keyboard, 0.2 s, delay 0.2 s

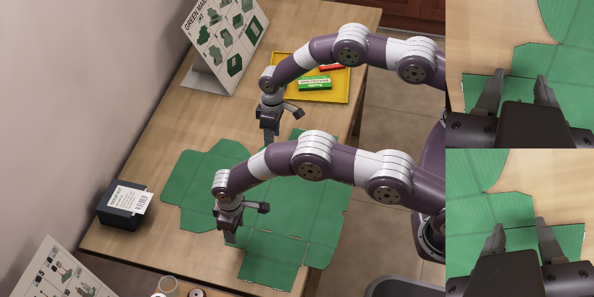R 44 1427 1298, -2 100 -8, 33 8 94, 46. L -74 1421 960, 3 100 8, 33 -8 94, 46. Base. Camera 1489, -6 75 66, 100 7 0

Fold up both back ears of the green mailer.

R> d1 f15 w3 L> f17 w1
